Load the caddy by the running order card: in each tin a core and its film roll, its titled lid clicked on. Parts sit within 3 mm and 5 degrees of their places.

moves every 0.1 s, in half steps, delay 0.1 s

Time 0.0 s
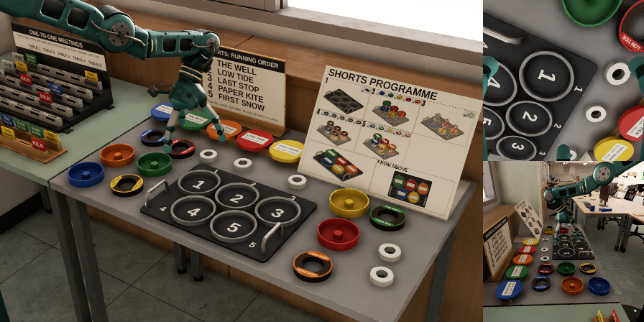C532 R462703608500600500564500577148t500416653i573542653m427542653e424621584

hold
R498500508502494501500t500506500i495497500m505497500
R493500521504486500500t500512500i490494500m510494500
R486498540508474497500i490494500m510494500
R478496556511462497500t500509500i491495500m509495500
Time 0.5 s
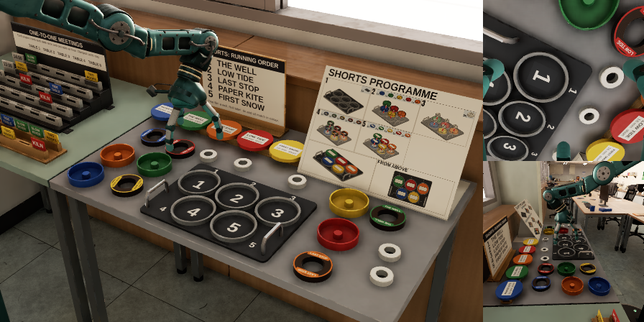C532 R461703611500600502558498581135t500424653i565538653m435538653e424621585

R467494573513450497500t500506500i497498500m503498500
R456490585515440497500t500503500i501500500m500500499
R448488588515432497500t500503501i488493501m512493501
R441488584513430497500t500497500i498499500m502499500
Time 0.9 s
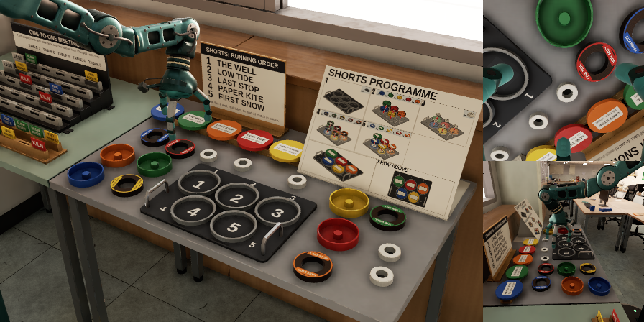C532 R453701628499599513522488597123t500432653i561535653m439535653e416625590

R436486577511430497500t500499500i498499500m503498500
R430484570508432497500t500500499i504502499m496502499
R428482562506432496500
R426480556505430496500
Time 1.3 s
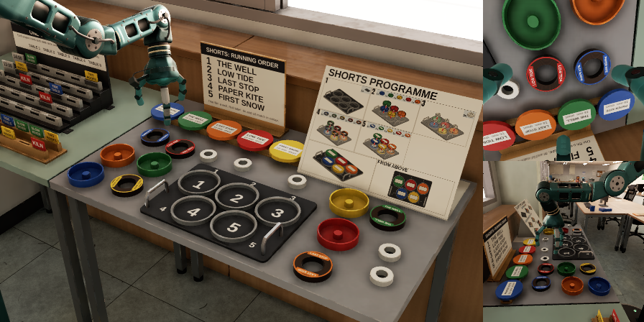C532 R439698644493598517470481593118t500431653i558533653m443533653e404629595

R423478548503430495500
R420476542499430493500
R419476535497432492500
R422474530497432489500
